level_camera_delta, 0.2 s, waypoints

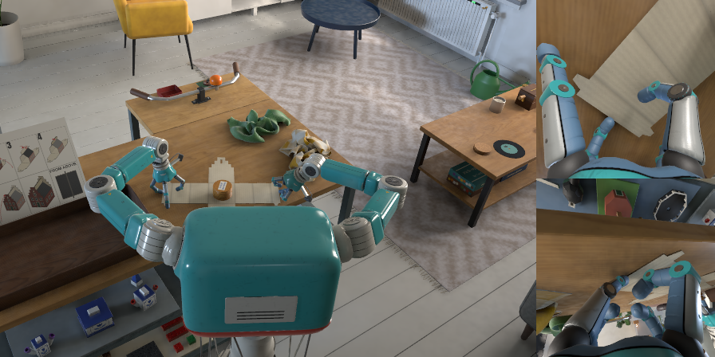R 130 1332 1537, -50 82 28, -86 -51 -4, 9, tips 0 -3 126, 20 0 91, 0 19 91, -20 0 91. L -287 1339 1508, 19 98 1, 98 -19 7, 47, tips 0 29 111, 95 0 110, 0 -32 113, -94 0 111. Base. Camera 1348, 4 64 77, 100 -6 0

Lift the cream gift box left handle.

R499492500501498506498t500502498i500500500m500500500r500500500 L502490500500500494483t500500500i502500499m500509497r496500496 B500500500
